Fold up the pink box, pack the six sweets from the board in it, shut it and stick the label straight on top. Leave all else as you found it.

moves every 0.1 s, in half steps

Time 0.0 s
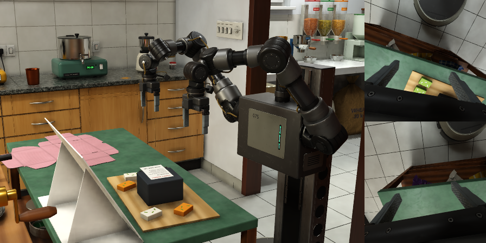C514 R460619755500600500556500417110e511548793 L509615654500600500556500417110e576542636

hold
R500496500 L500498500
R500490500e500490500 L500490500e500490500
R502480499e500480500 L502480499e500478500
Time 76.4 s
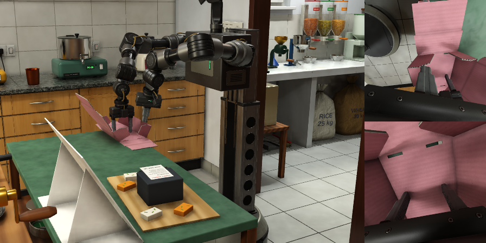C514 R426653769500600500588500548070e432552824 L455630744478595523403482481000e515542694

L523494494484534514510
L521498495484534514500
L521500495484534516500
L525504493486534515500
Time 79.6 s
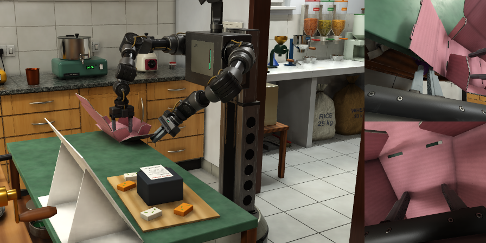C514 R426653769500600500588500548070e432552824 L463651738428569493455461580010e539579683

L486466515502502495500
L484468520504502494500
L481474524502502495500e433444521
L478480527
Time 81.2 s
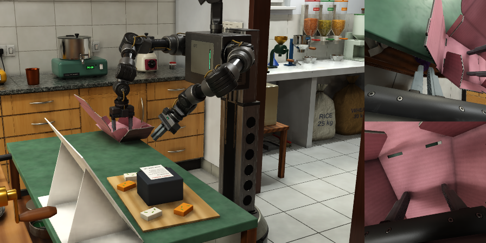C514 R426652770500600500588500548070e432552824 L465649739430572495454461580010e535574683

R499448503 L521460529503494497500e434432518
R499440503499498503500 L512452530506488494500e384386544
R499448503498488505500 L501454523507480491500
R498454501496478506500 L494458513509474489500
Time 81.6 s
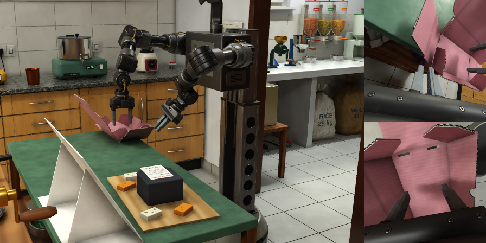C514 R426641770498600499585503553070e431544826 L467640745434575493446459573010e517555691

R497454503494470508500 L490458508510470486500e387376607
R499450509493466511500 L487456511512468485500e425406589
R501452521492464513500 L482456517514466485500e445428580
R504466535491462511500 L472466522513464483500e457438572
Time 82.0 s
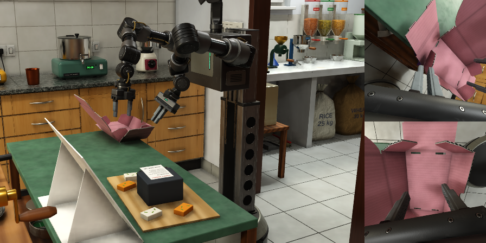C514 R426631773491599492569512571070e430534831 L464631748444582487427459555010e500535708

R502482548491462511500 L461478528513464483500
R502494554491464511500 L453490529514466485500
R502498554493464511460 L453496529514466485540
R506498553493462511460 L455500528514466485540
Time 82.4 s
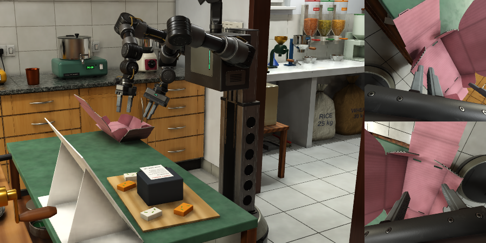C514 R426629782486598484549520585070e424528844 L456630753456588483414463534010e494528719

R506498553491462511460 L455500528514466487540
R506498555491462511460 L453500529516466486540
R504500554491464511460e482488559 L451500530516468486540
R504500554494464513470e477504567 L452502527514468485528
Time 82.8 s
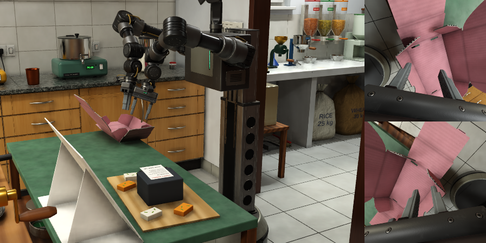C514 R427629794483595473520530593019e420525857 L445630760471594484404472506067e489529726

R506500553493464511500e470520580 L453504525514468485500
R506504553493464511500e471528582 L452506525514466487500
R501510551491464511500e477526580 L449506524514466487500
R499522547492462513500 L448508522516466486500
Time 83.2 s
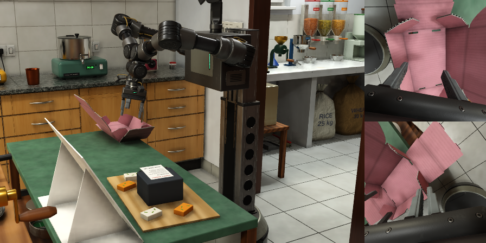C514 R428630805483592464492535593010e415530873 L435631765485598489404483480074e484533734

R498534539491462511500 L450512519516468486500
R496542531491462511500e479580586 L452520521514468487500
R494548525491464511500e484586582 L460530518513468487500
R491550524492464513500e492578575 L473544514513472487500
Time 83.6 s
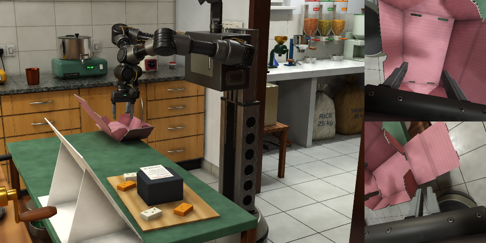C514 R427639811486588455465539585010e411544889 L426636769497600497410496457074e479541743

R494540519493468511500e498560562 L487552506509478490500
R497522510e500534538 L496554499
Re500512513 L499550498
L501544497501500502500
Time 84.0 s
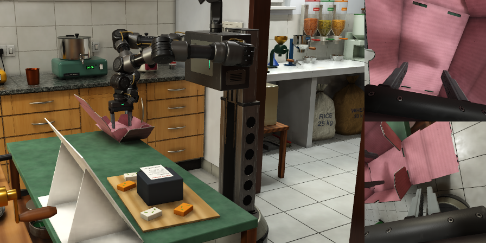C514 R426643813488587451455539580010e411552897 L425646770501600500413500451074e476551746

L501534502
L500528500
L500524500
L500520500
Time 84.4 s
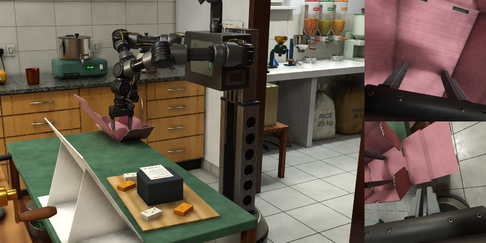C514 R426643813489587451455539580010e411552897 L425652770500600500413500451074e476555747

L500516500
L500514500
L500516500
hold
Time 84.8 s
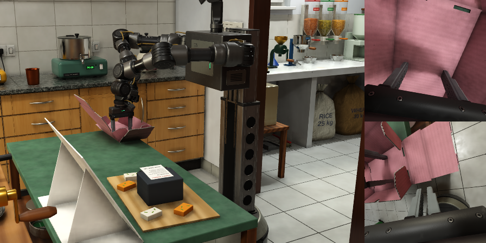C514 R426643813488586451455539580010e411552897 L425653770500600500413500451074e476557747

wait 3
R497502497
hold
R497502497
hold
hold
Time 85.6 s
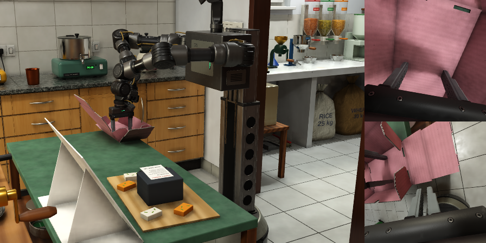C514 R426643813488587451455539580010e411552897 L425653770500600500413500451074e476557747

R496544499492504513500
R494582500485510524500e503602516
R487586500483516529500e510620522
R481560494481516532500e517612530
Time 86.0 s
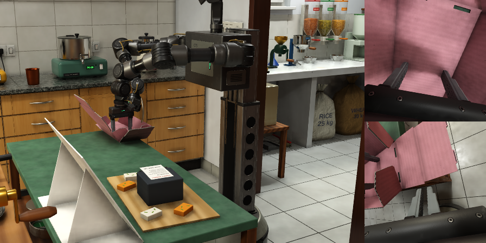C514 R425655813474580446454540580010e411567899 L425653770500600500413500451074e476557747

R477536489481516532500
R475516489484514529500
R478492497491510518500
R488476502
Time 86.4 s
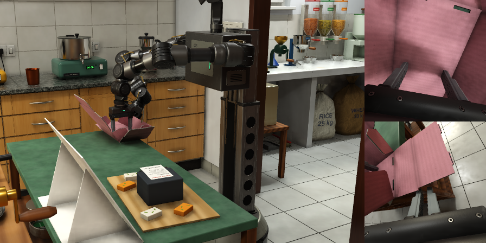C514 R421659811456568442454539580010e415583904 L425653770500600500413500451074e476557747

R495466498498500501500
R500466494499498498500
R503466490501498496500
R506464485502498495500
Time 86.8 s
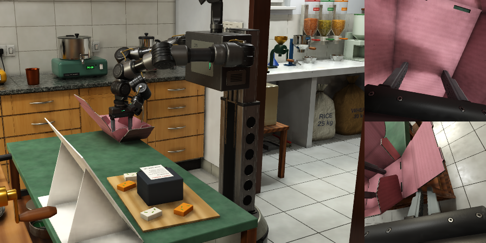C514 R422652811457568441454539580010e414577904 L425653770500600500413500451074e476557747

R508466480504498492500
R509470476504498492500
R509476471
R510480467e491456431
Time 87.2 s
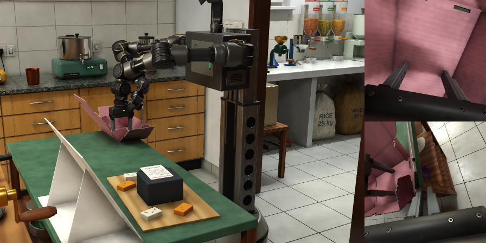C514 R424646807461571442454539580010e411567894 L425653770500600500413500451074e476557747

R508486463e495464430
R507494466e499478441
R503500472e501492460
R498504482e500498477
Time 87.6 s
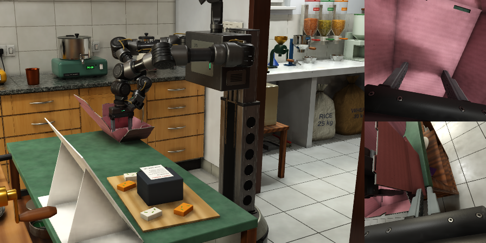C514 R426644801461571442454539580010e410562883 L425653770500600500413500451074e476557747

R497502499e499500498
R499500515e500502519
R493508530e502518550
R483520537
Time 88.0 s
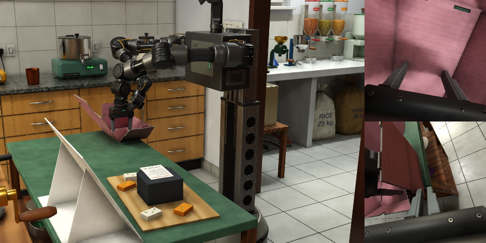C514 R426644803460571442454539580010e410563887 L425653770500600500413500451074e476557747

R479534537
R477536538499500498540 L500508500
R472514554494498494500 L501472502
R464482574486498490500 L501428502e506440492
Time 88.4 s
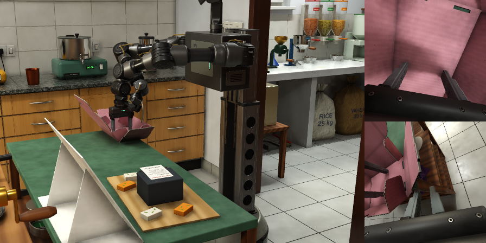C514 R421650813462572441455541579027e413571905 L425652770500600500413500451074e476556747

R453462580481498488500 L502394499
R442462564478498486500 L510392492
R425476515480498486500e523480554 L527424461
R411490469482498485500e497488497 L542458426499500498536
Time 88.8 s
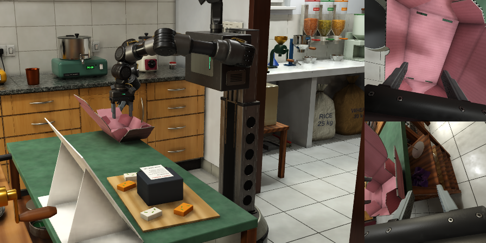C514 R409643825469566431459556572050e421568929 L427631768499600500413499451074e479541741

R406498442482498485500e481496464 L552486406
R413498445483498487500 L558498404502500499500
R447498468489498491500 L560508410
R482498489495500498500 L556514417
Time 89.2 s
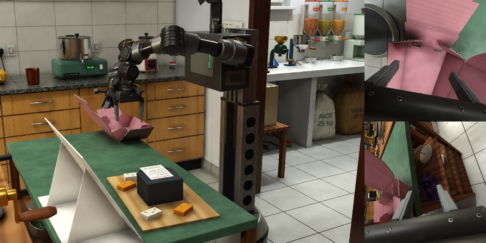C514 R393643815476561424463566565050e418568922 L437630750500600500413500451110e489537722

L536512445
hold
hold
hold
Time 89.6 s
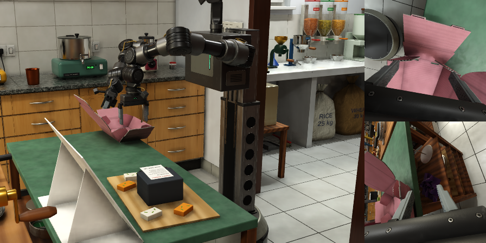C514 R392643815476560424463567564050e418568922 L442632741500600500413500451110e493538716

hold
hold
hold
R502500499 L504500499
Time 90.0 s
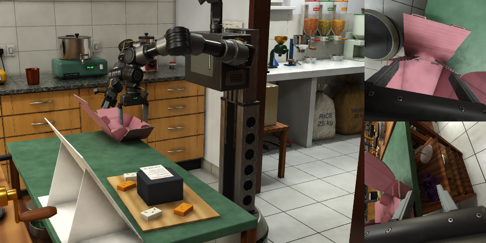C514 R392643815476560424463567564050e418568922 L443632741500600500413500451110e493538716

hold
hold
R502498499
hold
hold
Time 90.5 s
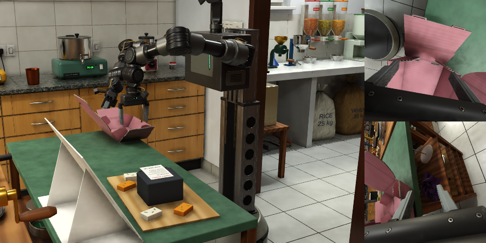C514 R393642815476560424463567564050e418568922 L443632741500600500413500451110e493538715

R507494496500502500500 L501508497
R512486492 L501518496500502500496
R511484490 L501522496
R507488491 L499518498500500500484
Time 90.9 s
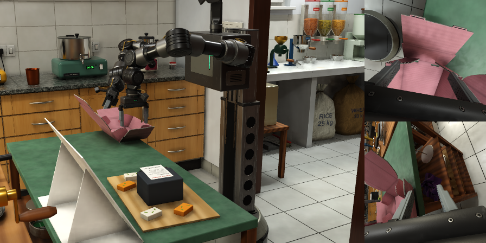C514 R394640814475560424464567565050e418567921 L443635740500600500413500451106e493540715

R506492492 L499514503500500500500
R506490492502500499500 L498512507500500500482
R506484487508500504500 L495514510
R510478480513500508500 L493514511500500500485
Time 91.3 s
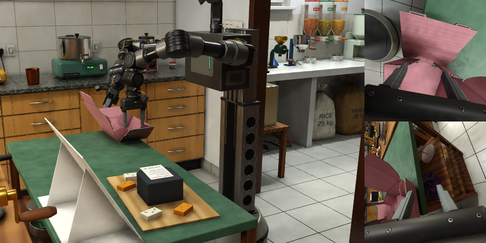C514 R395638812475561425463565566050e417565920 L443636741500600500413500451073e492541716

R515474469518500511500 L493518515e488506515
R519474464520500510500 L493520515502500499487
R520478461518500509500 L493524515
R520484459515500507500e482464430 L494522513502502499488
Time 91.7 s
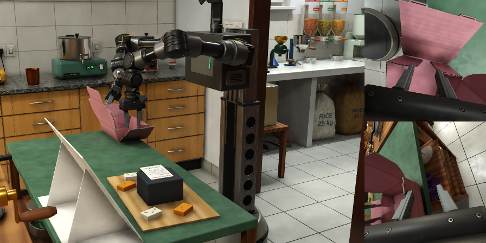C514 R399633805470568433459554574050e413558909 L441637744500600500413500451046e490542719

R521492457513500506500e486472429 L495526510
R523500456510500505500e487476424 L496522508500500500489
R521508457e489494436 L499526503
R520508461503500501500 L501520502
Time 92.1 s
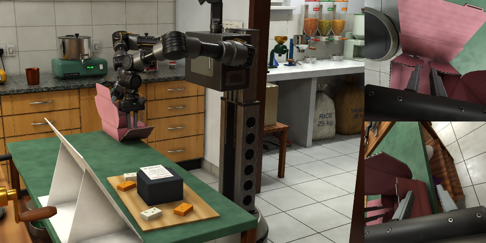C514 R404632797467571438457548577050e410554896 L440640745500600500413500451020e489543720

R511508477
hold
L502520499
hold
hold
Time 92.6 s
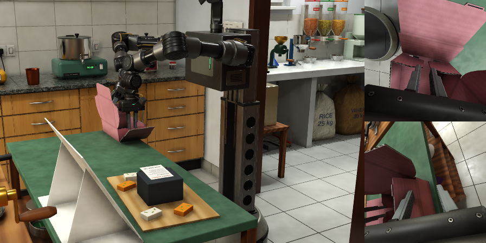C514 R405632794467571438457547577050e410555892 L440640745500600500413499451020e489543720

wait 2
R496502495
hold
R495504498
hold
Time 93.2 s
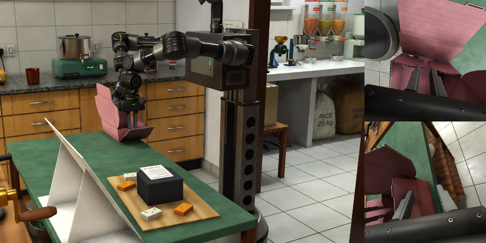C514 R405633794467571438457547577050e410555892 L440640745500600500413499451020e489543720

hold
hold
R501504485 L502518499502500499503
R504506473500498500500 L502518499502500499503
R507510470 L502520499502500499503
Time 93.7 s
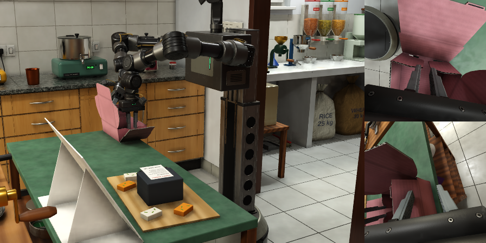C514 R406633792467571438457547577050e410555890 L440640746499600500413499451020e489543720

R508516474 L504520499499500498503
R507520478 L503520497499500498497
R505524484
R501524489
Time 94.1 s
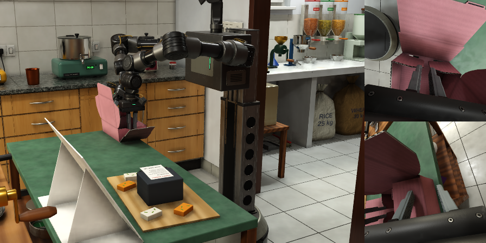C514 R407636788468571437456548576050e410558886 L440640746499600500413499451016e489544720

R500524494503500501495
R498524494507500502500
R500524494510500503488
R502522489518502509500
